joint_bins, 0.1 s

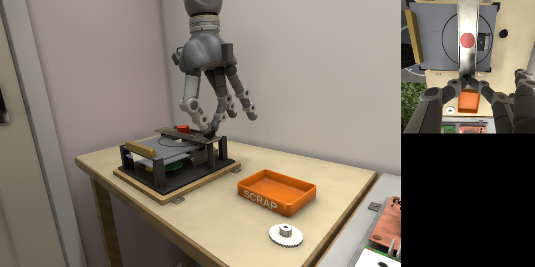R joints 11 16 -3 105 -17 69 -19, 551 -114 924, 0 1 -100, 97 -24 0, 3, tips 0 -15 175, 30 107 171, 0 12 178, -30 108 170. Torso joints 625. Camera 138 -383 1028, 79 56 -25, 57 -82 -7

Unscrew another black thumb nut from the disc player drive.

132 128 134 129 126 127 92 0 128 128 128 128 128 128 128 128 128 128 128 128 128
